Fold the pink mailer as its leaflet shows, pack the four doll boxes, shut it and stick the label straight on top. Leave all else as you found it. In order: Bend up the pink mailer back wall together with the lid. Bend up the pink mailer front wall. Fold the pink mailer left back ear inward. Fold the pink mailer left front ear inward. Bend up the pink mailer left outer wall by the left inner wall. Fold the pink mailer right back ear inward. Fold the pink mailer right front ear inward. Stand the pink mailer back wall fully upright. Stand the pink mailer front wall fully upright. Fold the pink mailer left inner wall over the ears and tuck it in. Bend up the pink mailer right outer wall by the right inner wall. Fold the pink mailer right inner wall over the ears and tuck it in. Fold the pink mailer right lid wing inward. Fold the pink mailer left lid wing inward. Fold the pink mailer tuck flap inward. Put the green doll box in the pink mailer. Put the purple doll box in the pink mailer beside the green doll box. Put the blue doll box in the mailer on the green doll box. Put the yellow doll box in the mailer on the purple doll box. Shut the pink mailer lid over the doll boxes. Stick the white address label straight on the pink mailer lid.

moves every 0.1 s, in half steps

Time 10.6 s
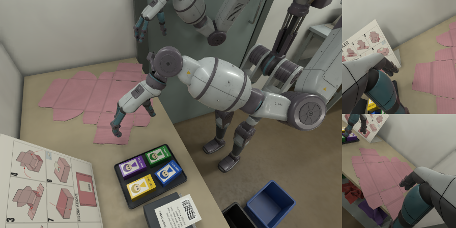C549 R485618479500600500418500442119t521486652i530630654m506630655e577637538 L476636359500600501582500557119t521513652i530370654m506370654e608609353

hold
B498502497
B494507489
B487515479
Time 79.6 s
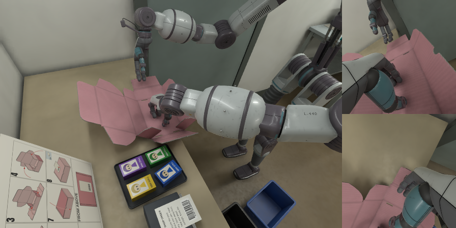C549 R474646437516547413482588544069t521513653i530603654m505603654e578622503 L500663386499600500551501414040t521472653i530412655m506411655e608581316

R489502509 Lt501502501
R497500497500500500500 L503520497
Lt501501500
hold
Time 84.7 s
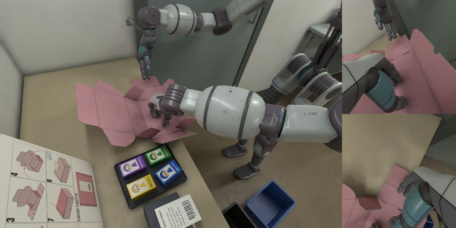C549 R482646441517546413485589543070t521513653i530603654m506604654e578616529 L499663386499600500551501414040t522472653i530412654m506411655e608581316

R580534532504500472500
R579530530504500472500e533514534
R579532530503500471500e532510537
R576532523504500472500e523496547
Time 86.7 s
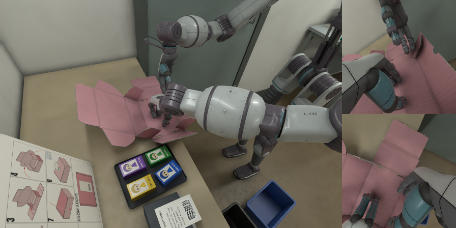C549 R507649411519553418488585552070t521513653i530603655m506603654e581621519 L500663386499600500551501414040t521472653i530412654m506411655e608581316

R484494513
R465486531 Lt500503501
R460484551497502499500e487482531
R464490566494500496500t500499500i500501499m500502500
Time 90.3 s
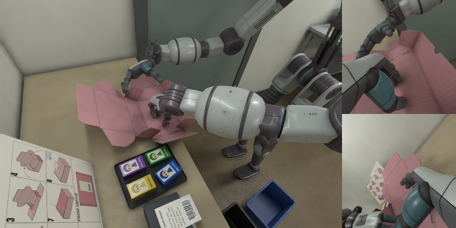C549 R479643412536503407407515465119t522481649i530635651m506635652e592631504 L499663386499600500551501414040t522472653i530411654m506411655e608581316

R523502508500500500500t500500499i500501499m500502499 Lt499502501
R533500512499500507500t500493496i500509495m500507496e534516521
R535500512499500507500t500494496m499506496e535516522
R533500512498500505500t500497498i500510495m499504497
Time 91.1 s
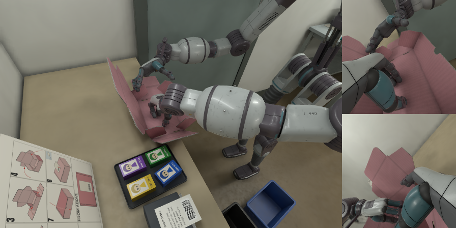C549 R493642417535504406407510466119t522478647i529637651m507641648e606637512 L500663386499600500551501414040t521472653i530412654m506411655e608581316

R523512510498500501500i501505497m497498501
R513516505495500509500i500505497 Lt500502500
R505520502493500516500i500505497m497498501
R500520500492498518500i500505497m497499501
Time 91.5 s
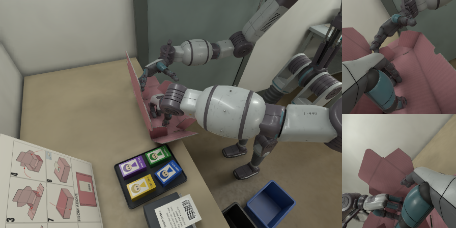C549 R496644419534504406406502466119t522478647i530637651m506640649e610640511 L500663386499600500551501414040t521472653i530412654m506411655e608581316

R498520501493498516500t500501501i500504498m497498502e496500491
R497518499493500514500m498498502e494498502 Lt500502500
R498518501494500511500i500497501m499498501e494498502
R496514500498500505500t500504502m500495502 Li500501501
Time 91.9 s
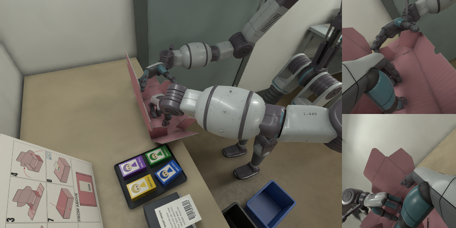C549 R497647419535503406407489465119t522478648i530635652m506638650e610639509 L500664386499600500551501414041t521473653i530412654m506412655e608582316

R492508497t499506502i500491504m500497501 Li500499501
R492506497t498518505i500487504m500493501 Lt500497500i500502500m500502499
R492508497t498528505i500481504m499491501 Lt501492499i500504499m500503499
R490508497t498530505i500481504m499489502
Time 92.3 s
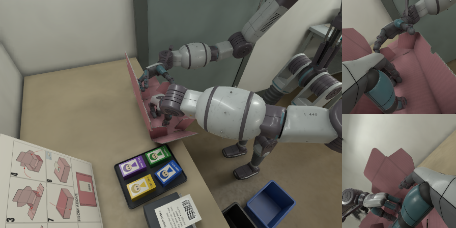C549 R496647419535504406407489465110t525494652i529618657m507631652e608639509 L500664386499600501551501414038t521472652i530413654m506413654e609582316

R490508497t497521502i500487502m499492502 Lt501494500
R490508497t497521501i500488499m499482502 Lt501496500i500501500m500499500
R490508497t497516501i500486496 Lt500498500i500499500
R490508497t497515499i500489496m499486501
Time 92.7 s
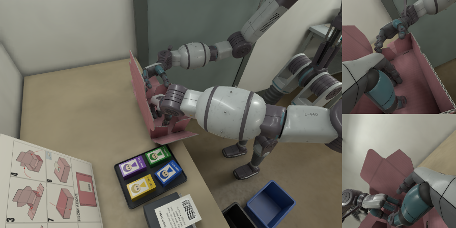C549 R494647418535504406407489465064t525522655i529597657m507615654e607639508 L500664386499600500551501414035t521470652i530416654m506413654e609582316

R492508497t498518495i500491497m499484499 Lt500499500i500497500
R492506497498500501500t498507496i500500499m499489499 Lm500499500
R492506497t498498499i500504500m499495500 Lt500500501i500498501
R492506497t498489501i500507500
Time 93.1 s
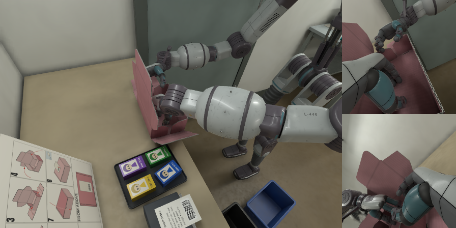C549 R493647418534503406407488465044t524533652i529593654m507602654e606638507 L500664386499600500551501414037t521471653i530414654m506413654e609582316

R492508497500500500500t498490501i500503500m499496501 Lt500499500
R490508497t497488500i500504500m499497500 Lt500499500
R491508499500500500500t497493500i501500500m499494500
R493510499499500503500t496494500
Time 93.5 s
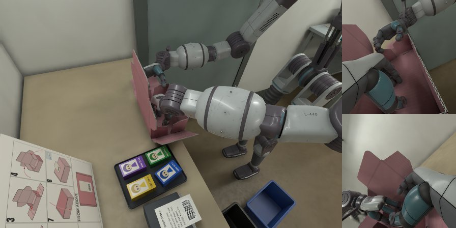C549 R492647417534504406407487465057t525521653i530597654m507599654e605638507 L500663386499600501551501414038t521471653i530414654m506412654e609582316

R493512499497500503500t496501500m499498500 Lt500500501
R493512499497500503500t496502500i500496500m499497500 Li500498500
R493512499500500504500t496505500m499499500
R493512499498500505500t497516498i499489499m500494499
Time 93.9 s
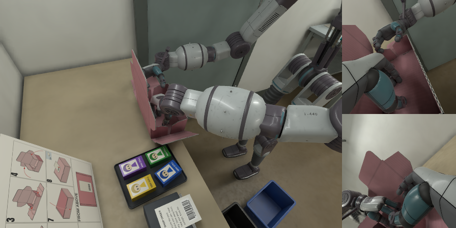C549 R491647417534504406407484466051t526523653i530594654m506595654e604637505 L500663386499600500551501414038t521471653i530413654m506412654e608582316

R492514497t498527494i499483497m500490498 Lt500501500
R492512497497500503500t499529492i499481496m500488498
Rt499522493i500485496m499488498
R495510498499500503500t499508498i500492499 Lt501501500
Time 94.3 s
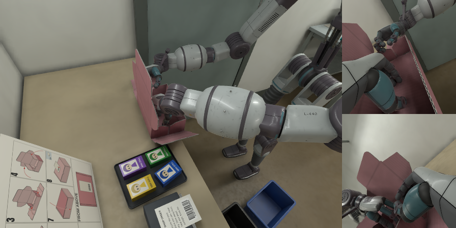C549 R490648417534503406408480466004t525554646i529573650m507584652e603637503 L500663386499600500551501414039t521472653i530413654m506412654e608582316

Rt498494503i500501501m499496500 Li500499500
Rt498487505i500506502m499499501
Rt497479506i501511503m499502502 Lt501501501
Rt498479505i501512503m499505502
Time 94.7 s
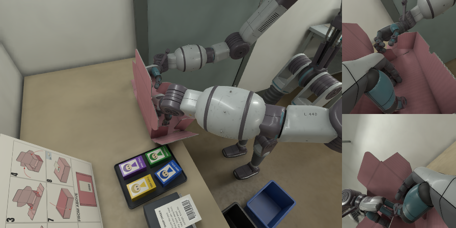C549 R490648417534504406408478466017t523543651i529578653m507584654e602637503 L500664386499600501551501414039t521472653i530412654m506412654e608582316

Rt498482503m498505501 Li500499501
Rt499487502
Rt499491500
hold
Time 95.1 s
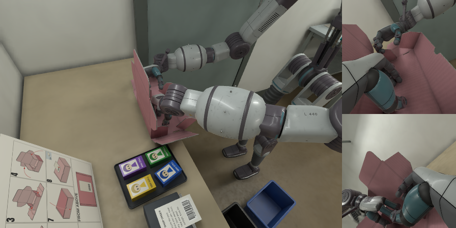C549 R490648417534504406408478466041t522526654i530586655m506588655e602637503 L500663386499600501551501414039t521472653i530412655m506412654e609582316

hold
Rt498499500 Lt501502501
Rm498500500 Li500500499
R496508500502500495500t497501500m498499500
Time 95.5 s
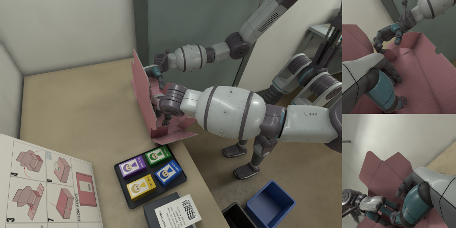C549 R490648417534504406408478466042t522524653i530586655m506588655e602637503 L500663386499600501551501414039t521472653i530412655m506412654e609582316

R495504498506500483500t498502500e497496529
R492500497508500473500t499503500
R492498497511500468500t501504500
R492498497512500465500t501501500i500502500m498501500 L502514499
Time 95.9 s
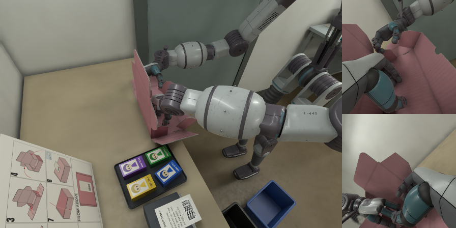C549 R490646416534504406406494465038t520527653i530586655m506587655e602636509 L500663386499600500551501414039t521472654i530412654m506412654e608581316

R492498497513500464500m498502500 L502482499t501502500
R492498497513500464500i500502500m498503500e482482551 L504448500504498500500t501499500i500500501m500501501
R493498499512500465500m498504501 L515428509506484504500t500497499i500499500m500499500
R494500500511500468500m498505501 L534442519507470508500t500492499i500502500m500501500
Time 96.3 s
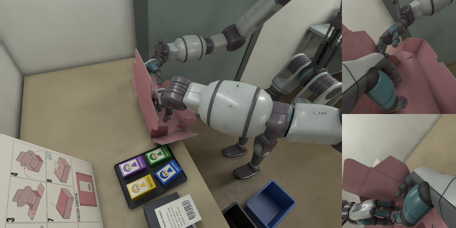C549 R488643416535504407408519466039t521527653i530588655m506585654e599633519 L501654387498600502555503417039t522472653i530412655m506413655e611578311

R497506499508500477500m498506501 L549466530509462511500t499498500m500502500e565510454
Rm498506501 L555478534509456511500t499497500i500504500m500505500e581552471
L557484535511452511500t500497500i500504500m500505500e587574486
L557482535512452513500t500496500i500504500m500505500e583576496
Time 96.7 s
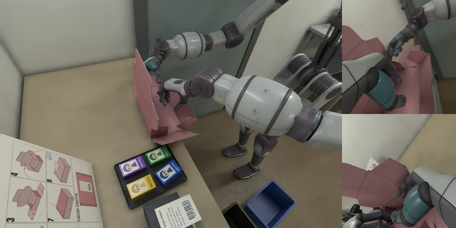C549 R488642416535504407410527467040t521527653i530588655m506587654e597631521 L512647394489599506578513439030t521467653i530416654m506417654e627586304

Rm498506501 L557482539510450513500t500496500i500504500m500505500
L559490543511446515500t500497500i500504500m500505500
L555496549508446519500t500496500i500504500m500505500
L548508554504452524500t500496500i500504500m500504500
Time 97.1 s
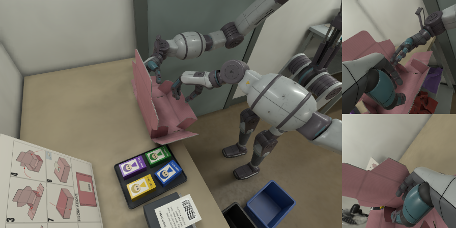C549 R488642416535504407410527467040t521527653i530588655m506588655e597631521 L524643403475597507593526474020t522463653i530421654m506423654e643605310

L541518559499458530500t500496500i500504500m500504500
Rm498506500 L536528563496458532500t500496500i500504500m500503500e562612611
L536532567494458533500t500496500i500504500m500503500e560606627
L534532573495456535500i500504500e561598639
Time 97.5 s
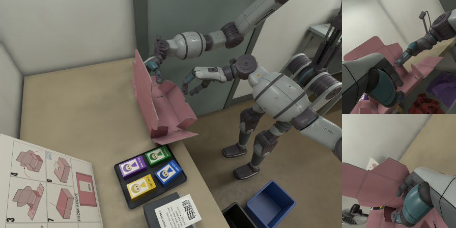C549 R488642416535504407410527467040t521527653i530588655m506588654e597631521 L532646416453588496588547503011t522457653i530426654m506427655e656628332

L533536571495456535500t500495498i500503499m500502499e557586645
Rm498507501 L522540564496462532500t499500500i500501500m500501500e541564632
L509548553495470526500t500501500e522542608
L486554534496482517500t501492498i500505499m500503499
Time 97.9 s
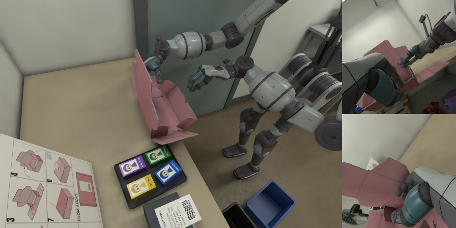C549 R488642416535504407410527467041t521527653i530588655m506589654e597631521 L536653428438575479571566525007t521455653i530428654m506429654e665642359

Rm498506502 L467560515496494510500t502482494i500512496m500506497
L461554505t500500501i500501500m500500501
L466538501499500503500t500501501i500501500m500500501
L470510499t499507502i500497501m500497501
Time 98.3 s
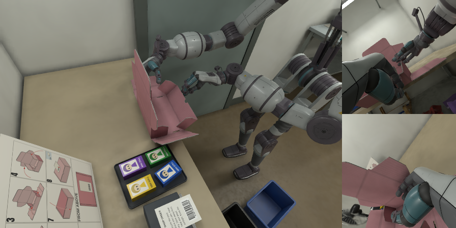C549 R488642416535504407410527467041t521527653i530588655m506589655e597631521 L529663430434571475566571525000t522450652i530432654m506431654e662643365

L474490493i500498501m500499500
L477480490e478494489
Rm497505500 L477482490t500501501m500499501
Rm497504500 L474484489
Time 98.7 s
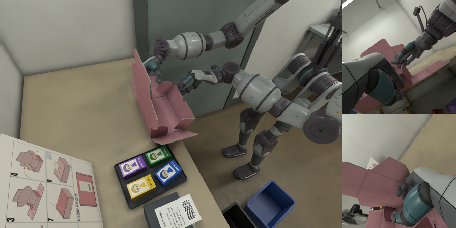C549 R488642416535504407410527467041t521527653i530588655m506589655e597631521 L524659428434571475566571525004t521455653i530430655m506430654e658642364

L472486490
L469488489
L469492489
L468496489
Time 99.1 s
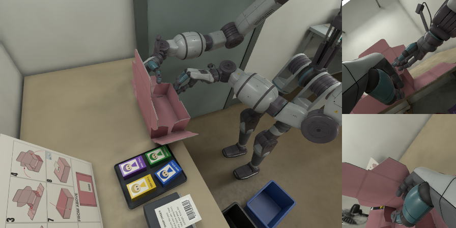C549 R488642416535504407410527467041t521527653i530588655m506589654e597631521 L518656426434571475566571525004t521454654i530430655m506430654e654641364

Rm497505501 L469500489m500498500
L480502493
hold
L497502499
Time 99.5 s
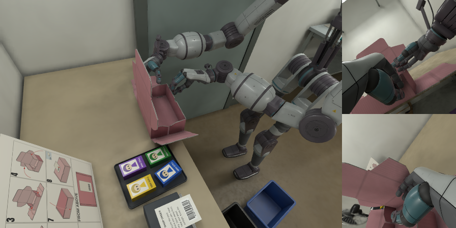C549 R488642416535504407409527467040t521527653i530588655m506588654e597631521 L514656425434571475566571525004t521454654i530430655m506430654e652641365

Rm497506501 Lm500498501
hold
hold
R501520502497498508500t500501500m497505501
R501524502491498521500m499503500 Lm500498501
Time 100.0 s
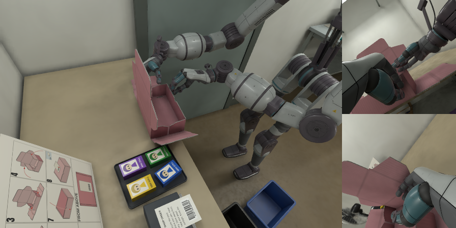C549 R488643416536504407408517466040t521528653i530588655m506588654e599633518 L514656425434571475566571525004t521454654i530430655m506430654e652641364

R503528501489500526500i500499500m499501500
R502528499489500526500t500502500i500498500m499500500
R500526500489500526500t501503499m499500500
R500524500489498526500t501507499i500496499m499499500
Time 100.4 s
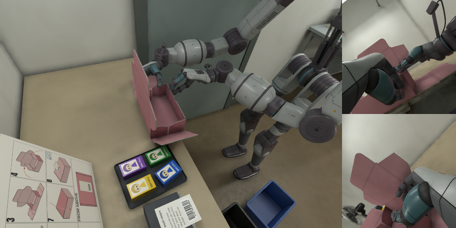C549 R489645416535504406406496465035t521530653i530587655m506586654e601635512 L514656425434571475566571525004t521454654i530430655m506429655e652641364

R502524499487498527500t501510498i499494499m499498500 Lm499498501
R502522499489500526500t501509499m499498500
R500518500493500516500t499495501i500502501m499501501
Rt498491502m499503501 Lm500501500
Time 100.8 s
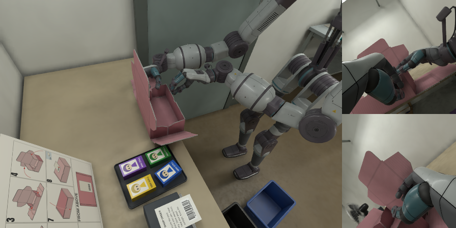C549 R489647416534504406409478466027t525537652i530584654m506585654e601636504 L514656425434571475566571525005t521454654i530430655m505428655e651641364

Rt496489502 Lm501502499
Rt495490501
Rt494491500m499501500
Rt492492500
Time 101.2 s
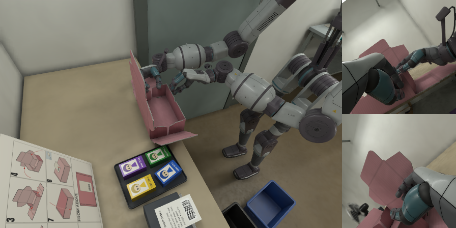C549 R489647416535504406409479465034t525532653i530585655m506587655e600636504 L514656425434571475566571525004t521454654i530430655m506430654e652641364

Rt492492500
Rt491492500
Rt490492500m499499500
L498500501
Rt489492500
Rm499499500
Rt488492499
Rt488492499
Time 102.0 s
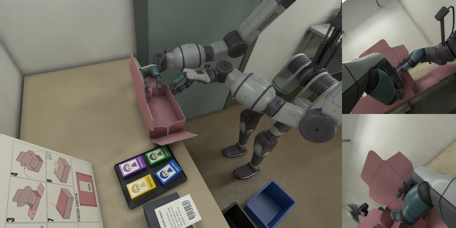C549 R489647416535504406409480465034t524531653i530585655m506586655e600636504 L514656425434571475566571525004t521454654i530430655m506430654e652641364

L513496505e504500494
Rt488491500 L538484515e519504494
Rt488491500 L554474506501496497500t500503500i500497500m500497500e533508495
Rt488491499m499499499 L555468482503490492500t500504500i500496500m500496500e536508494
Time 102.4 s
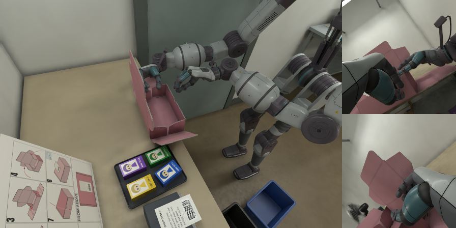C549 R488647416535504406409480465035t522530653i530585655m506586655e600636504 L521653426435572475567570526005t521455654i530429655m506429654e655641364

Rt488492499 L551462451507484486500t500503500i500497500m500497500e537506489
L550458426511476480500t500504500i500496500m500496500e534504488
Rt488491499 L549454409512472478500t500502500i500498500m500498500e529502491
Rm499500500 L551454403514472475500t500505500i500495500m500495500e525502492
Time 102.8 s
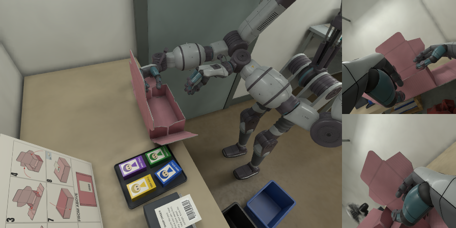C549 R489647416535504406409480465034t521531653i530585655m506585654e600636504 L534644412448581473570558541015t521459654i530425654m506424654e663642361

L545454404514470475500t500502500i500498500m500498500e514502497
Rm499500501 L534456404512470478500t500505500i500496500m500496500e496500502
L511458400511466480500t501507500i500494500m500494500e477498507
Rt490490500 L484462396509460485500t501509500i500491500m500491500e455496516
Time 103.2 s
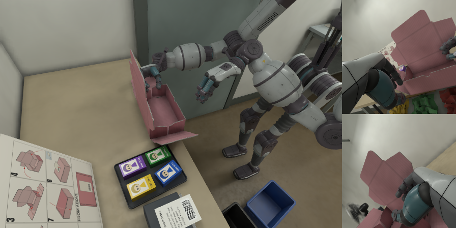C549 R489646416535505406409479465034t521531653i530585655m505586655e600636504 L542636391468591473567542562025t521465654i530420654m506420654e664642360

Rm499500500 L461462395510458492500t500510500i500489500m500489500e435492520
L451466395510458492500t500509500i500490500m500490500e423488518
L448466394508456493500e415482513
L447464392508456493500e411474508
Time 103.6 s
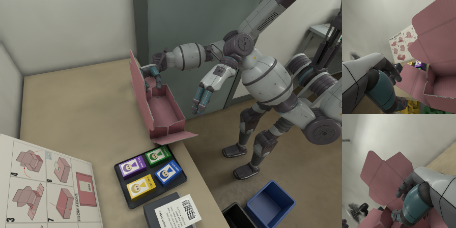C549 R489646416535505406409480465035t521530653i530585655m505586655e600636504 L534628369482594472547533582048t521476654i530407654m506407654e649640363

L453472400512458493500e416472511
Rt490491500m500501500 L460480417516458496500e421474517
L469492429526460496500e431478526
Rt491491500 L476500430543462500500e438484555
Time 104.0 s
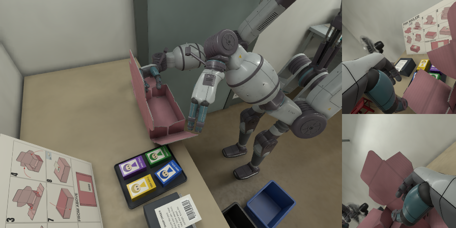C549 R489647416535505406409480465035t521530654i530585655m506586655e600636504 L527624351494598483521518596050t521477654i530407654m506406654e633634367

L483510431553462502500e439484590
Rt491491499m499499500 L490524437557464503500e434478607
L492530443557464503500e423464609
Rt491492499m499499499 L493532447557464503500e412446601
